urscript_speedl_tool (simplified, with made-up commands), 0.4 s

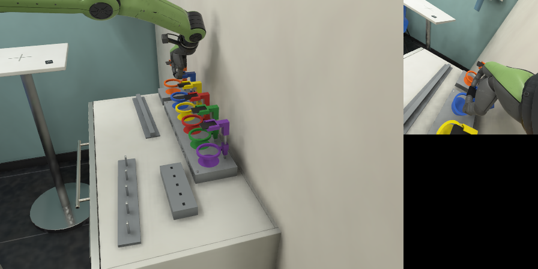R -89 456 1074, -10 99 -3, -28 0 96, 15, tips 18 25 107, 17 66 108, 7 44 63, -10 42 56. Base. Camera 602, 0 54 84, 100 0 0

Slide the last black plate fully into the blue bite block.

speedl(in_tool([0.002, 0.000, 0.001, 0.00, 0.01, 0.00]), a=5)
rq_move(204)
set_thumb([-0.001, -0.037, 0.013])
set_index([-0.004, 0.034, 0.012])
set_middle([0.000, 0.000, 0.000])
set_ring([0.000, -0.003, 0.000])
set_base([0.000, 0.000, 0.000])
